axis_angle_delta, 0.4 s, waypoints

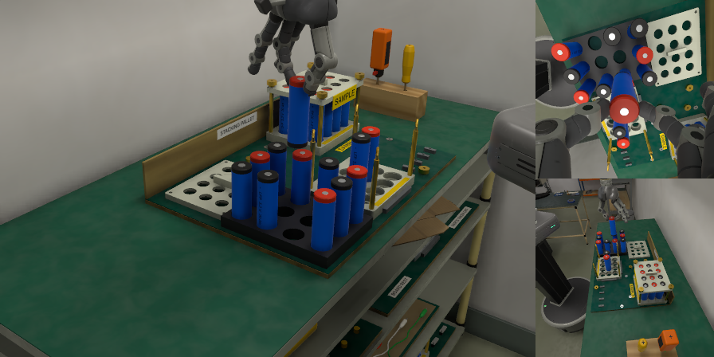R 479 273 291, 4 1 -100, 99 11 4, 30, tips 0 -29 175, 30 98 176, 0 25 177, -30 98 175. Base. Camera -393 843 623, 77 -45 -45, -50 -87 2

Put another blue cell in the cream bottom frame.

position: 1.8 -4.5 1.7; rotation: -0.01 0.00 1.00 39.4; gripper: 1.5; thumb: 0.0 2.7 -1.1; index: 0.0 0.0 0.0; middle: 0.0 -4.0 -2.0; ring: 0.0 0.0 0.0
base: 0.0 0.0 0.0
